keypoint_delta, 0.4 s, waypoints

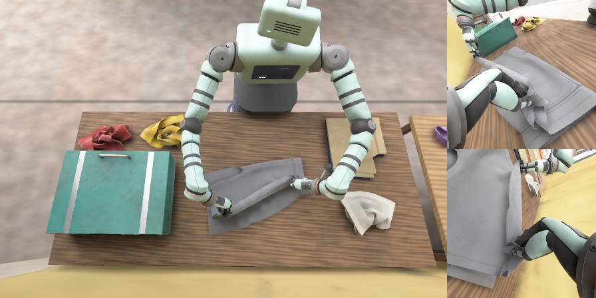R -9 1027 87, 0 92 -38, 100 -3 -8, 0, tips 12 29 104, 18 42 105, 4 42 105. L 310 1062 219, 0 95 31, 100 -2 7, 0, tips 13 -28 104, 18 -40 105, 3 -39 106. Base. Camera 1135, -1 94 33, 100 1 0

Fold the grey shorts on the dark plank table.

R500494504504500500495500501t505535481i496476486m501489493 L499496503t504466482i495524486m502511493
